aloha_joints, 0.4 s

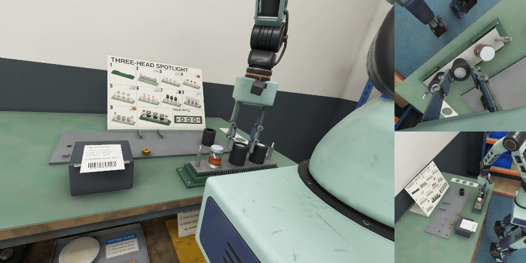R joints -27 28 -51 132 39 36 149, 362 -105 95, 0 0 -100, 38 92 0, 47. Torso joints 363. Base. Camera -36 254 291, 83 -45 -33, -42 -90 15
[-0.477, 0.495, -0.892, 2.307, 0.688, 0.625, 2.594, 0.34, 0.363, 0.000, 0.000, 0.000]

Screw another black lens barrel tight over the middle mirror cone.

[-0.458, 0.483, -0.865, 2.307, 0.650, 0.612, 2.494, 0.42, 0.363, 0.000, 0.000, 0.000]
